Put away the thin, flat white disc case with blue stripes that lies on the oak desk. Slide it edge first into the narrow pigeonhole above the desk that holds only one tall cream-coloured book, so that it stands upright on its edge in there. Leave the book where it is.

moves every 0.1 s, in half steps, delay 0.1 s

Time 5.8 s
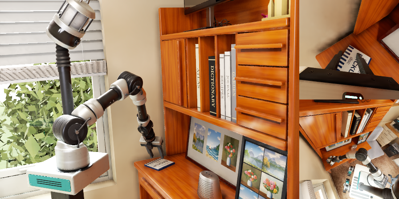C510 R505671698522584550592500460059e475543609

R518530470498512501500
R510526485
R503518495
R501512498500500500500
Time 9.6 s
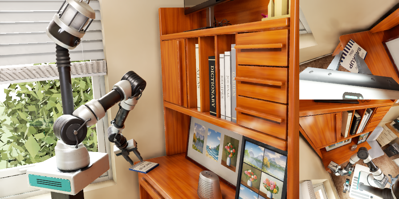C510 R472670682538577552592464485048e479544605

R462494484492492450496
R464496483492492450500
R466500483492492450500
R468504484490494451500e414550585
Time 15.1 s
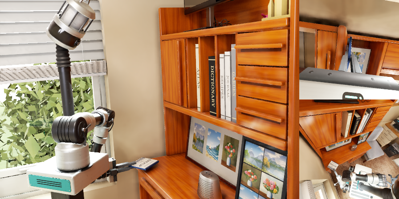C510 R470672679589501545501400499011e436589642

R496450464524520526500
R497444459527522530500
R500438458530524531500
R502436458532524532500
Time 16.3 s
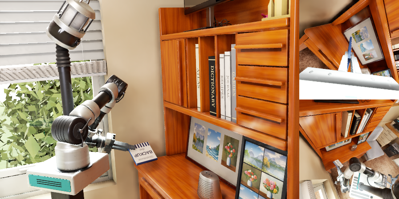C510 R472641660592535519540425447011e457547626

R534398459532524530500
R540394457531524528500
R544386458533522526500
R550384458532520524500
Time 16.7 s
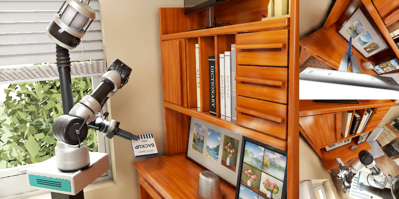C510 R478622653585550515544447427011e465521599

R557380459531518520500e468388326
R561380457528518517500e450402329
R561386459527516513500e436420344
R562394461526512509500e436440358
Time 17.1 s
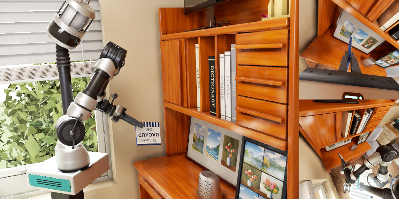C510 R486605647580558515541465416011e461507577

R564398461524510505500e475474364
R569396459524508503500e510502362
R576390455525506501500e530524358
R580384452528504496500e529534356
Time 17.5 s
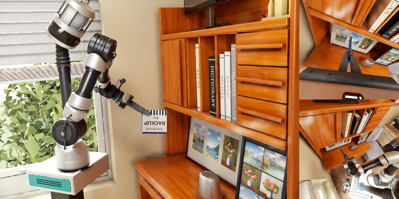C510 R497588641578560519538479410011e456501553

R582384451527502492500e523542362
R582390451528500488500e520548374
R573406458523498487500
R553430468518498489500
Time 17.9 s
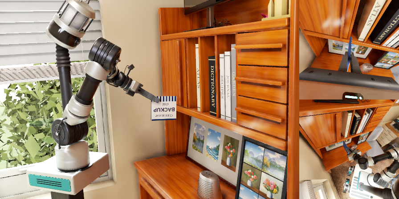C510 R510569634579555527536493407011e461507530

R534456480512498492500
R518474489
R510488493
R505494496501500498500
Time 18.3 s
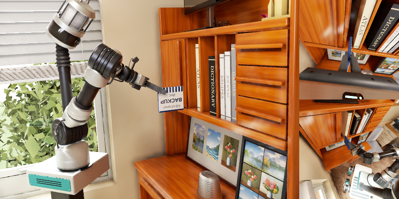C510 R517559629581549533537500407011e462512519

R502498499
hold
hold
R512500505
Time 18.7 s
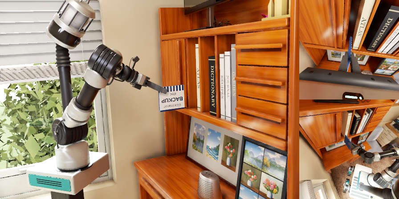C510 R518559629581548533537500407011e462513518

R528502511
R554502522
R575504530
R590504536
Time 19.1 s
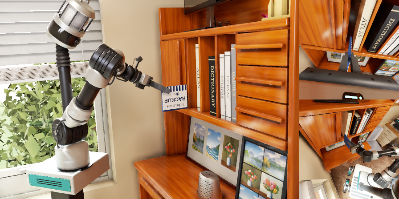C510 R523559631581548533537500407011e463513520

R596504537
R598502538e543516542
R600502538
R600502538
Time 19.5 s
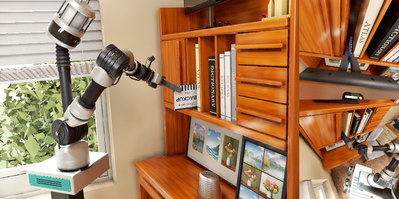C510 R539560638581548533537500407011e468513527

R598502538
R592502536
R584502532
R570504526
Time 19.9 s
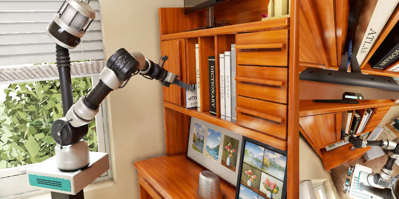C510 R555560644581548533537500407011e476517535

R556504521
R540508516
R531510512
R519512507
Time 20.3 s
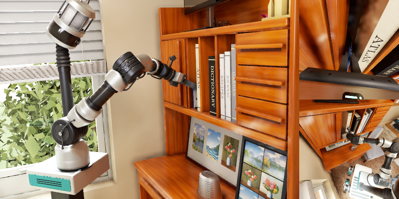C510 R565561648581548533537500407011e481521541

Re511514503
R502504501
hold
hold
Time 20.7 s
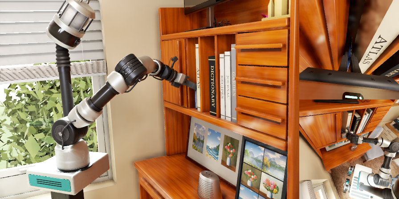C510 R566562648581548533537500407011e483523541

R500504500500500500512
hold
hold
hold
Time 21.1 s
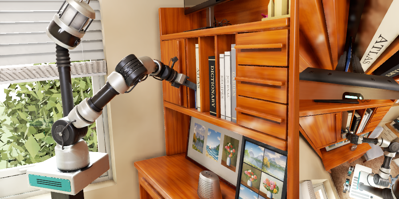C510 R566563648581548533537500407023e483523541

hold
R493500498
R484498494
R469498488
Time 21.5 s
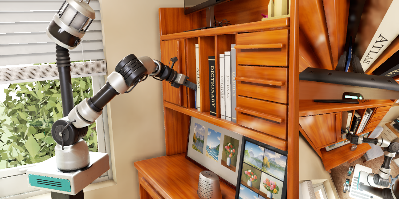C510 R566563648581548533538500407023e483523541

R455496482
R441498477
R434496473
R425496472
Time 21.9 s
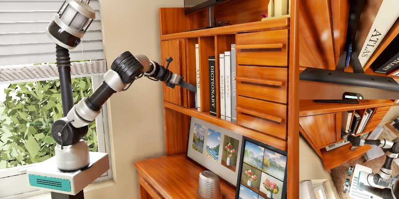C510 R558562645582548533538500407023e479520538

R418494468500500500530
R413492467e457474460
R413492467500500500537e460478462
R430494473
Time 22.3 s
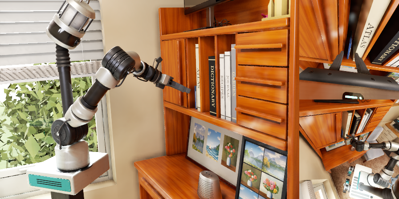C510 R543561639582547533538500407061e471515529

R448496480
R472498489
hold
hold
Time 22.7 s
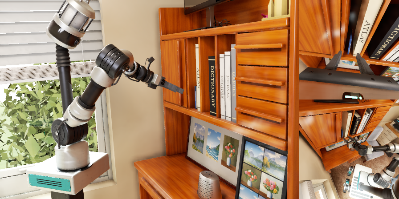C510 R536560636582547533538500407060e468513526

R500500500
hold
hold
hold
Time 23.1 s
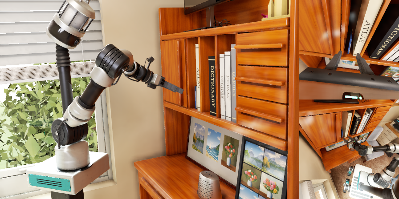C510 R536560636582547533538500407060e467513526

hold
hold
hold
hold
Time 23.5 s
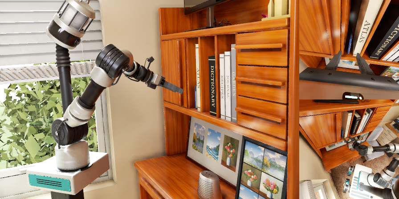C510 R536560636582547533538500407060e467513526

done
